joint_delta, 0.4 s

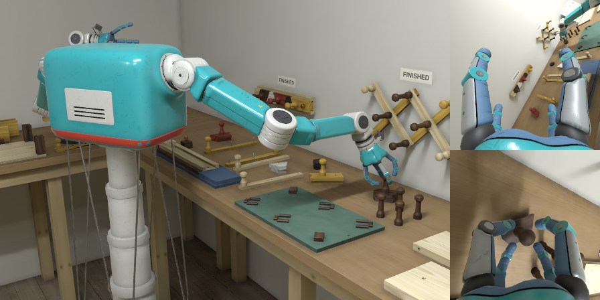R joints -5 62 15 69 -135 62 -57, 332 -800 916, 28 -41 -87, -83 -56 -1, 47, tips 0 -30 123, 30 0 123, 0 30 123, -30 0 123. L joints 23 45 21 131 -70 67 -106, 365 221 1316, 33 -94 -7, -94 -33 1, 126, tips 0 73 123, 73 0 123, 0 -73 123, -73 0 123. Torso joints 552. Base. Camera -1353 -1187 1519, 83 48 -29, 49 -87 -3

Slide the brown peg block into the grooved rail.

R509478500480483484487487t500506500i492500500m500492500r508500500 L499499500500500500499500
